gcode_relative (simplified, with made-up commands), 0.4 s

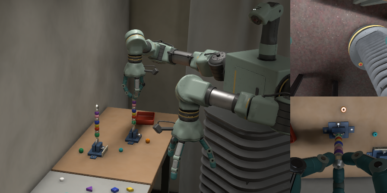R 339 -430 207, 0 0 -100, 97 24 0, 13, tips 0 -15 146, 12 7 146, -12 7 145. L 495 170 202, 0 0 -100, 0 -100 0, 142, tips 0 82 147, 71 -41 147, -71 -41 147. Base. Camera 1225 1135 844, -49 -81 -34, -86 51 2

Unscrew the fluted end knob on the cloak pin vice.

T1 G91 G1 X-0.1 Y-0.7 Z-0.3 A0.1 B0.1 C47.6 S0.1
T1 M100 (thumb) 0.0 5.1 -3.2
T1 M100 (index) -5.9 -4.6 -4.7
T1 M100 (middle) 7.0 -3.8 -4.6
